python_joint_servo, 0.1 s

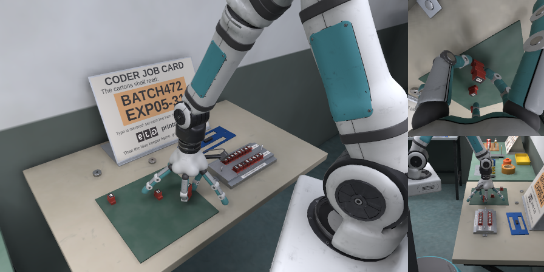R joints 17 25 129 5 27 -94, 443 -105 21, 0 5 -100, 30 95 4, 97, tips 0 -26 147, 112 -36 129, 15 21 147, -69 95 129, -112 -36 129. Torso joints 701. Camera 174 427 604, 33 -77 -55, -90 -43 6
arm.servo_j([0.297, 0.435, 2.244, 0.095, 0.477, -1.648])
arm.gripper.move(0.097)
arm.move_thumb(0.000, -0.026, 0.147)
arm.move_index(0.112, -0.036, 0.129)
arm.move_middle(0.015, 0.021, 0.147)
arm.move_ring(-0.069, 0.095, 0.129)
arm.move_little(-0.112, -0.036, 0.129)
torso.move(0.701)

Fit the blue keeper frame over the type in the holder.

arm.servo_j([0.281, 0.431, 2.250, 0.046, 0.465, -1.597])
arm.move_thumb(0.000, -0.027, 0.147)
arm.move_middle(0.016, 0.021, 0.146)
